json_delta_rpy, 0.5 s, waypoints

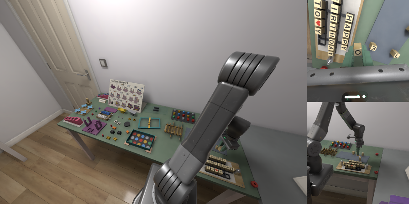R 393 -269 112, 0 1 -100, 94 35 0, 17. Base. Camera -87 28 751, 75 27 -60, 34 -94 0

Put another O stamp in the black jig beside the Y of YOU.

{"arm": {"position": {"x": -108.5, "y": -24.5, "z": -9.0}, "rotation": {"roll": -0.3, "pitch": 0.2, "yaw": -19.2}, "grip": 0.00}, "base": {"forward": -0.1, "left": 0.1, "turn_left": 0.0}}
